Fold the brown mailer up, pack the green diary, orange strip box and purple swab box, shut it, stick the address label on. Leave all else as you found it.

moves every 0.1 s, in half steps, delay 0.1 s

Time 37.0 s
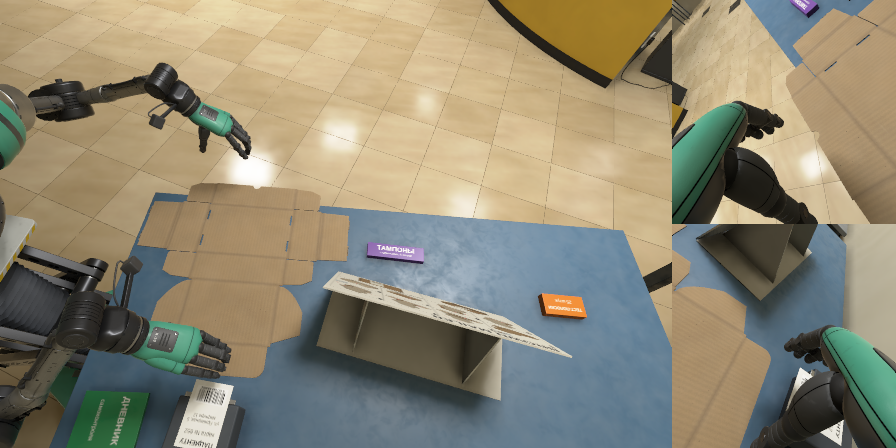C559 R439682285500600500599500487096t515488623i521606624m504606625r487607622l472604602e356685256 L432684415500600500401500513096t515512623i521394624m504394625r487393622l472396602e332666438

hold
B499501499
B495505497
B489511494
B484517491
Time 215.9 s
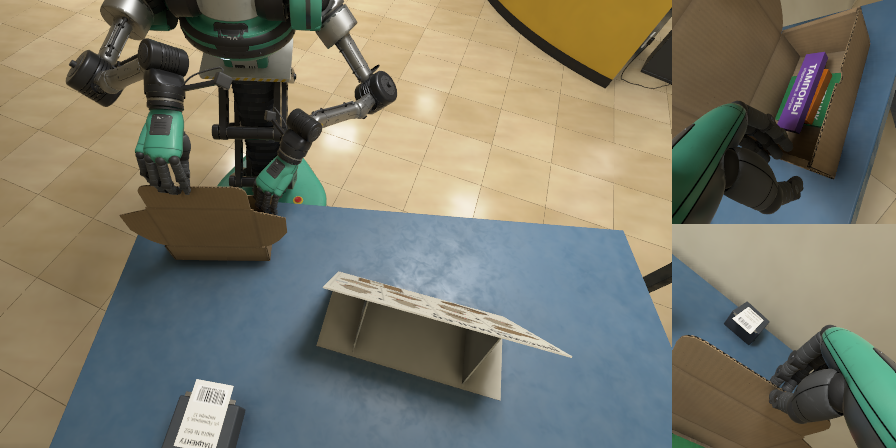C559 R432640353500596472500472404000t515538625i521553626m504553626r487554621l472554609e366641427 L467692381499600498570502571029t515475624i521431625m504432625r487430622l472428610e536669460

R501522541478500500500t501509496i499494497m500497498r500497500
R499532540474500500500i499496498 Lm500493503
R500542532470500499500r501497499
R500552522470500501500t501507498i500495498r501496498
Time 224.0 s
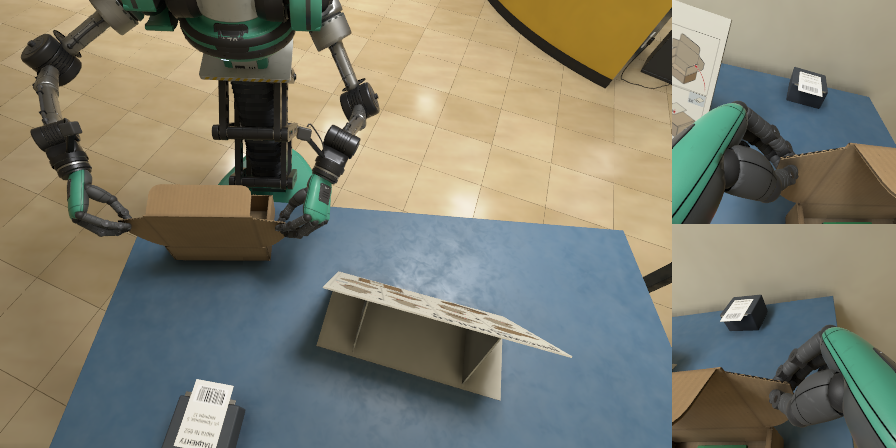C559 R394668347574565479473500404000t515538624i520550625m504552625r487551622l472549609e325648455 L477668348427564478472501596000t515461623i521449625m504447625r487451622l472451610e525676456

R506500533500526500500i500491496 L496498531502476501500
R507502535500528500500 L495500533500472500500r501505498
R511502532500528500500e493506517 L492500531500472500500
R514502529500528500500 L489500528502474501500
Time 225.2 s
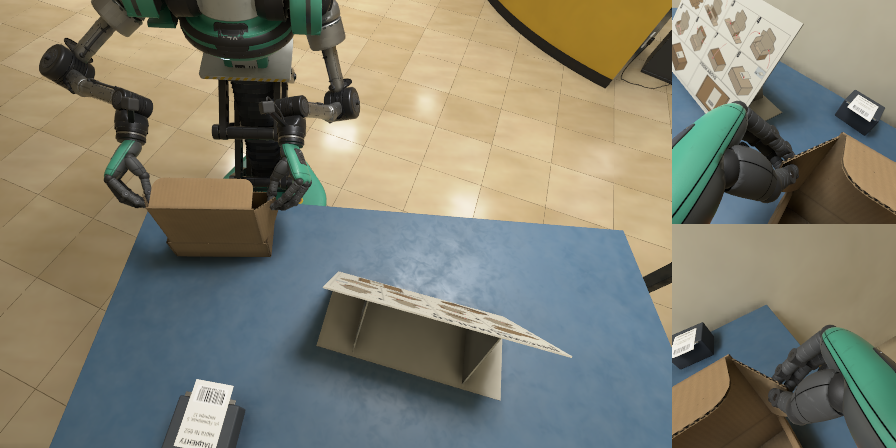C559 R401668362552560438424499435000t517538624i521552625m505550625r488547621l472549609e329659458 L470668363448560439424500565000t516462623i520448625m504449624r488455621l472451610e511689470

R531510515497520497500e533524481 L471510514496480505500
R528512511497518497500m500497498r500498499 L471510512496482505500t500481493m501503499r500499500
R525512512497514497500 L474512511496486505500e480508507
R525514512497512497500 L475514509497488503500r500501500e492504503
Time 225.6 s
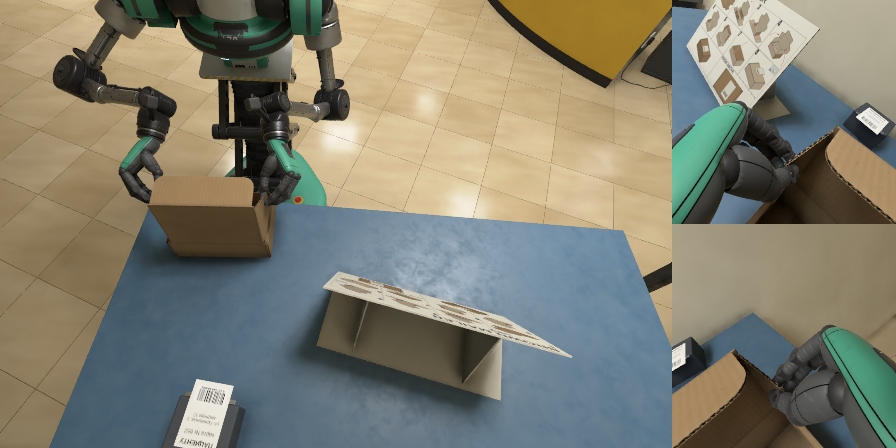C559 R405669365543556429415499447000t517538624i520552625m505550624r488547621l472549609e336664455 L466669366456556430415500553000t516462624i520448625m504450624r488454621l472451610e504691473

R525516512497508497500 L477516510497490503500e497502503
R523520513499504497500 L480518511497490501500e498502504
R519524516501500498500t498518493i500488496m500496499r500499500 L481522514499492502500e499504508
R517530518501494498500 L485528516501492503500e494506515
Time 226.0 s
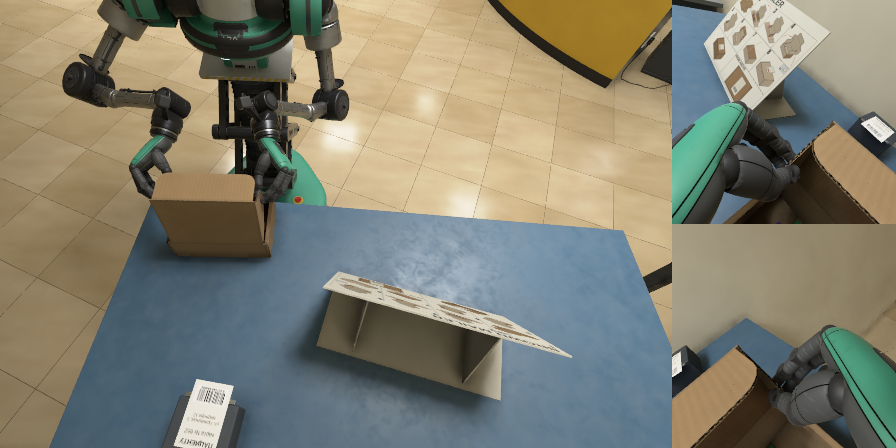C559 R407671368539552425412499453000t517538624i520554625m504552625r488546621l472549609e339667455 L464671369462553424411501545000t517462624i520447626m505449625r488456621l472451610e504692474

R514536519503490499500 L486534518502490501500t498481492r500499500e488508519
R511540520504486500500 L488538519503488499500e493506517
R508540518504484500500 L491538518504486500500e505500504
R505540515504482500500 L493540517504484502500e504500500
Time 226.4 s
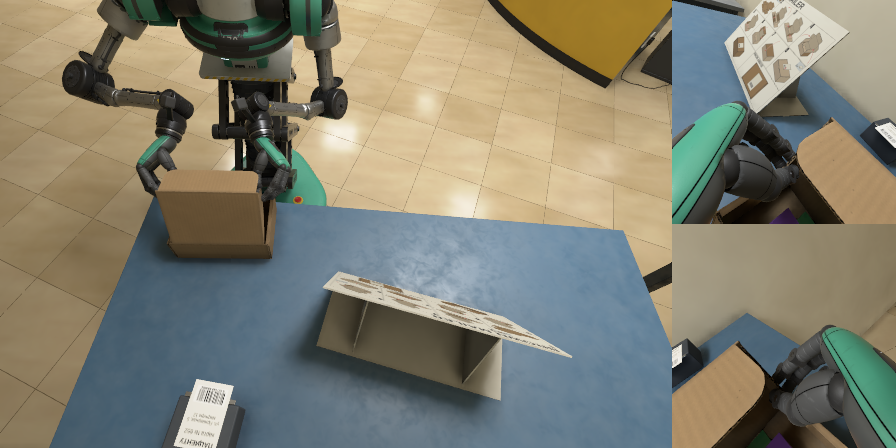C559 R407676373544552426415499448001t515538624i521556626m504553626r488545621l472549609e335668460 L463677374470552420406501535000t516462624i520446626m505449625r488455621l472451610e503693477

R501538513504482500500 L496538516502482501500e491504505
R499538513504482500500t501517493i499485493m500493496r500499500 L497536514503480499500e486502503
R498530510504486500500 L498528510504484500500i499515494e491498494
R500520506504490500500 L497518503
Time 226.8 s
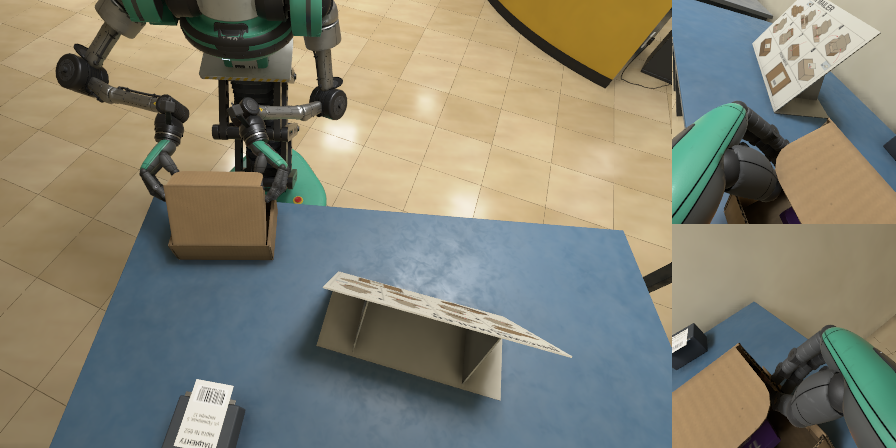C559 R407682375550552430419499441003t514535624i522555626m504552625r488545621l472549609e331667464 L464682377481551416402500522000t515461624i520446626m505449625r488455621l472451610e502693477

Rt501521492m500497499
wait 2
R500508500t500511496i498492497m500498499
R498510499t500499500i500499500m500500499
R496510500i500501500m500501500r500501500l500501500
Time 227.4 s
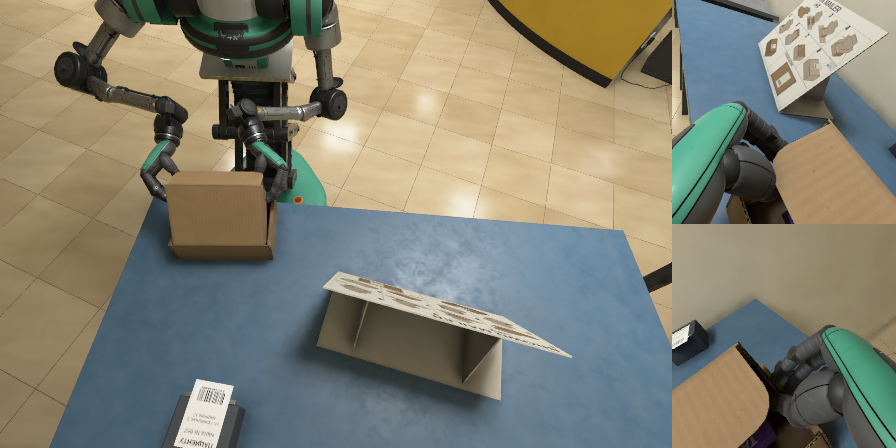C559 R407683376551552431420499440003t516535624i523556626m503551625r488544621l472549609e330666466 L464682377482551416402500520000t515461623i519447626m505448625r488455621l472451610e502693477

R495508502t499499500i500502500m500502500r500502500l500502500
R493506506t499499500i500502500m500503501r500503500l500503500
R494504510t499498500i500503500m500504500r500504500l500504500
R492504519t499494499i500508499m500511500r499513501l500508500
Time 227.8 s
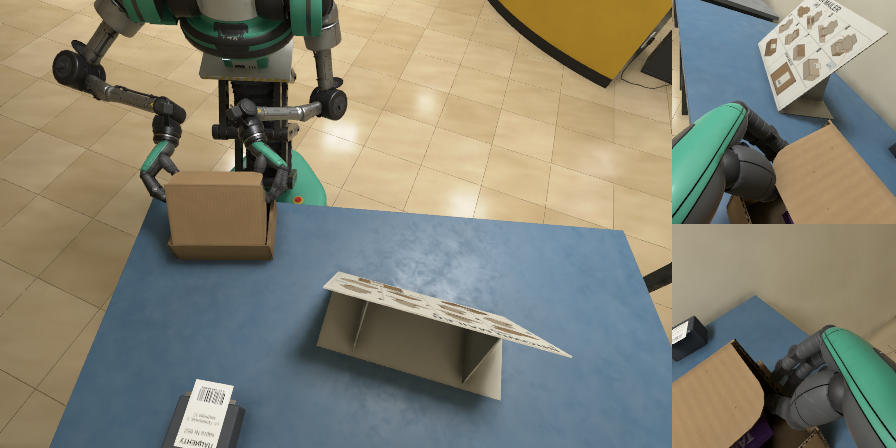C559 R406684377552553433421500439009t516531625i523558626m503553625r488547621l472551609e328665467 L464683377482551416402500521000t515461623i519447626m505448625r488455621l472451610e502693477

R491504527t499494499i499506499r499517502l500512500 Lt499484493
R490504530t499498500i498504500r500513501l500509500
R492504531t500502500r501507500l500508500
R494502519i499500500l500505500
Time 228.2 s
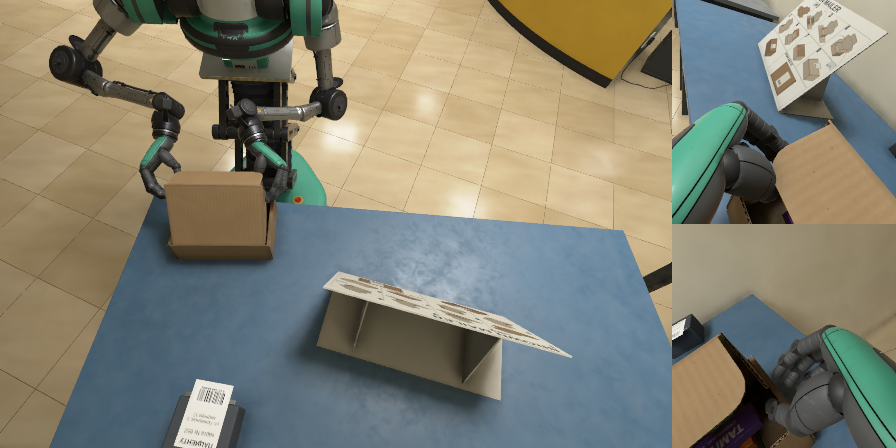C559 R404685382552553433421500438023t515526624i522565625m503563625r487562622l472562609e326664470 L464682377482551416402500521000t515461623i519447626m505448625r488455621l472451610e502693477

R499502508t500502500r500501500
hold
hold
hold
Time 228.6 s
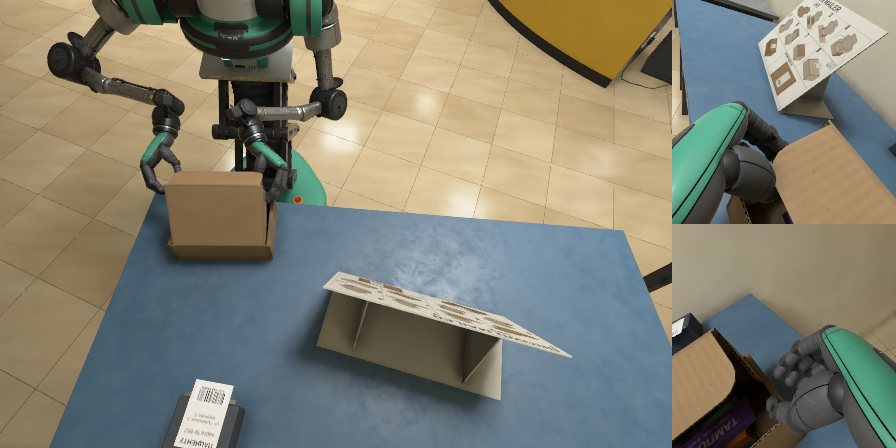C559 R404685385552553433421500438020t515529624i521564625m503564625r487565622l472567609e324664472 L464682377482551416402500521000t515461623i519447626m505448625r488455621l472451610e502693477

hold
R499500497
hold
hold
R501500498
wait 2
R465492501510480508500t500494500i500506500m501506500r500506500l500506500e454438518
R432480503518460518500t500489500i500511500m501512500r500511500l500511500e421380539
R426466500521454522500t500484500i500515500m500516500r500515500l500515500e428368544
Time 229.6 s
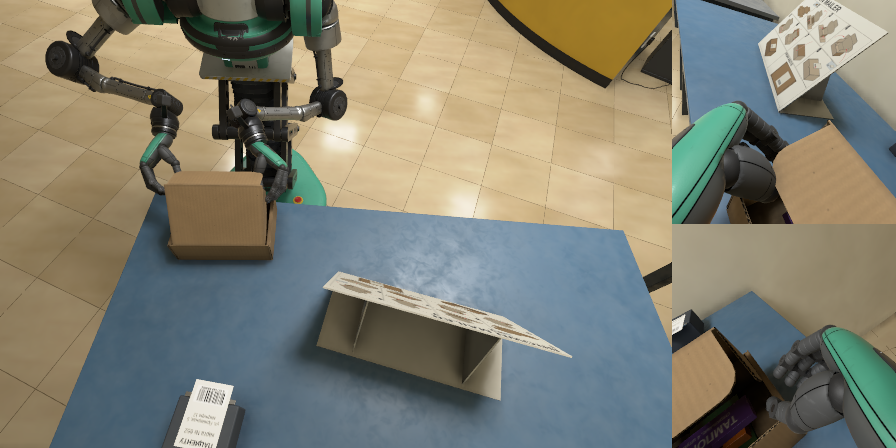C559 R399684385556558441427499431026t515526624i521568625m504567625r487568622l472570609e316652476 L464683377482551416402500521000t514461623i519447625m505448625r488455621l472451610e502693477

R444456495523454522500t500483500i500517500m500517500r500516500l500517500 L496508498
R466442482526458528500t500482500i500517500m500517500r500516500l500515498
R486430475527460530500t500482500i500517500m500517500r500517500l500513496
R499426471528460531500t500482499i500516500m500517500r500517500l501510496
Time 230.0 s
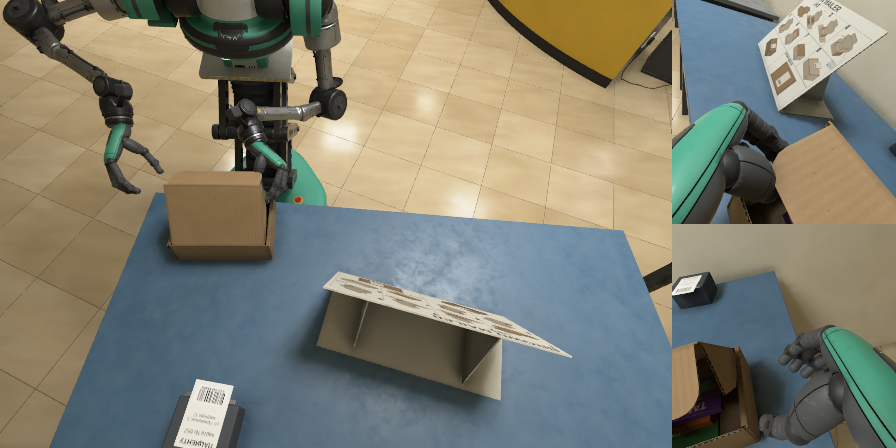C559 R389675384557577471452502412069t515505625i521589626m504589625r487589622l472591609e311637477 L464683377482552416402500520000t514461623i519447625m505448625r488455621l472451610e502693477

R507428473528460531500t500486498i500511499m500514500r500515499l499513494
R518430473528460531500i500507499
R531436472527462530500
R551444469525466529500l500502499
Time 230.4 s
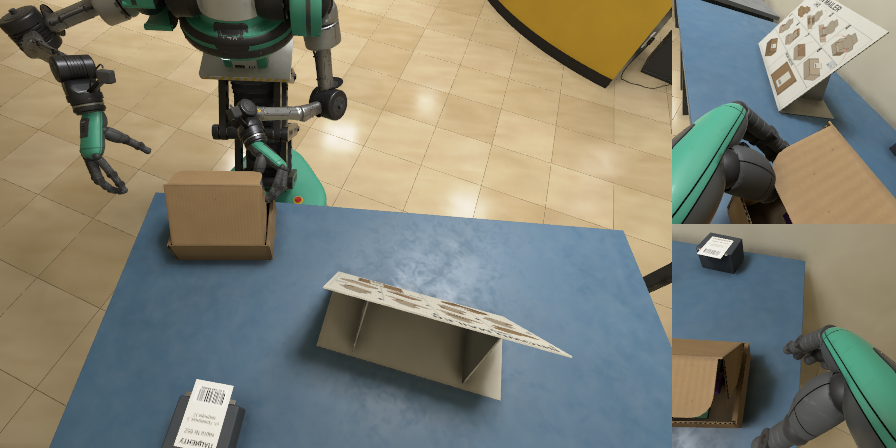C559 R391660379542591503477514404096t515488623i521603625m504605625r487606621l472603603e320637458 L464683377483552416402500520000t514461623i519447625m505448625r488455621l472451610e502693477

R570452466521468528500
R585464465518472525500
R593478467516476524500e605462411
R593504467510480523500e601468431
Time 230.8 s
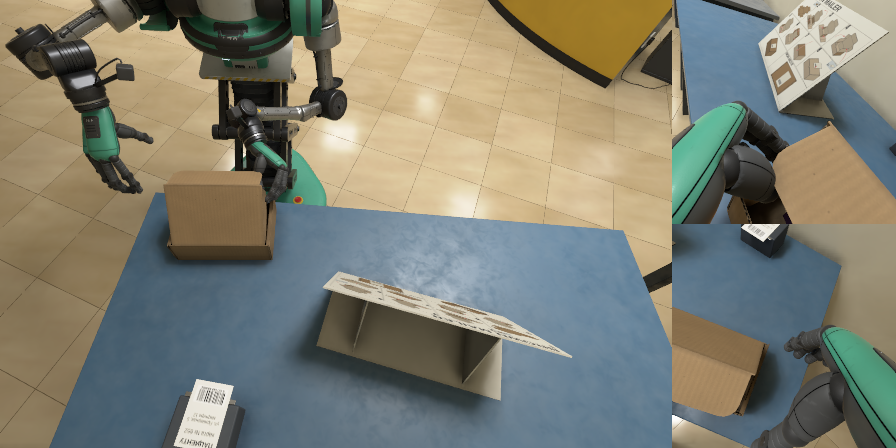C559 R406651373521594525495527404096t515488623i521605624m504606625r487606621l472604602e341632435 L464683377482552416402500520000t514461623i519447625m505448625r488455621l472451610e502693477

R588528469504486521500e594482449
R583552471501490520500e587496462
R575562474497494518500
R546546482497498512500 Lt498484494
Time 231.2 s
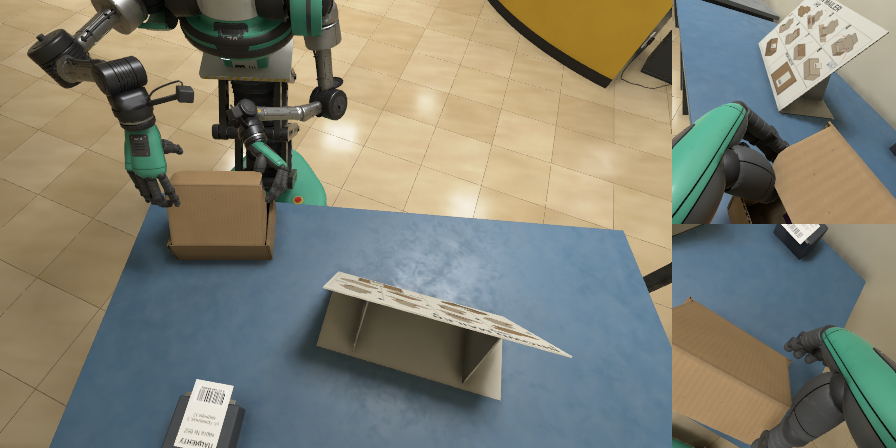C559 R424658367503595531501531405096t515488623i521605624m504606625r487606621l472604602e360629426 L464683377482552416402500520000t514461623i519447625m505448625r488455621l472451610e502693477

hold
R499504497
hold
hold
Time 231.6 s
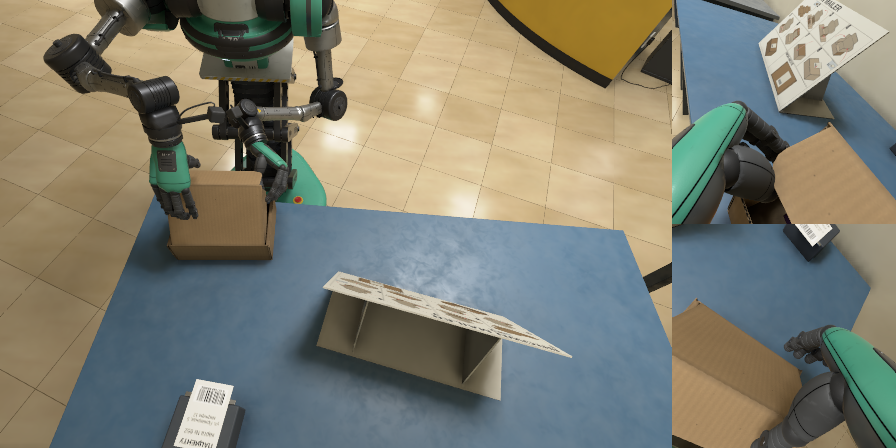C559 R427662366499595530500530405096t515488623i521605624m504606625r487606621l472604602e363630426 L464683377482552416402500520000t514461623i519448625m505448625r488455621l472451610e502693477

hold
R500512504501498498500
R503526510503498499500
R502532512
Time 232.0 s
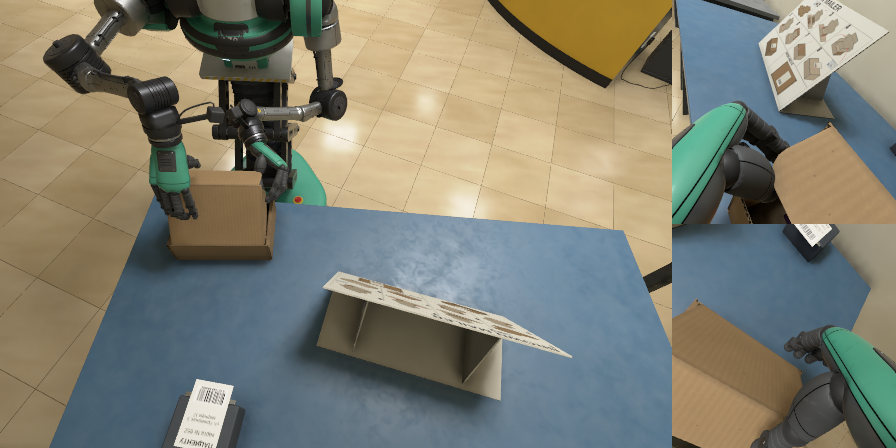C559 R428663366500595530501530405096t515488623i521605624m504606625r487606621l472604602e362631426 L464683377482552416402500520000t514462623i519448625m505448625r488455621l472451610e502693477

R503530510503500499500
R503528510503498499500
R503528510504498500500
R501522509
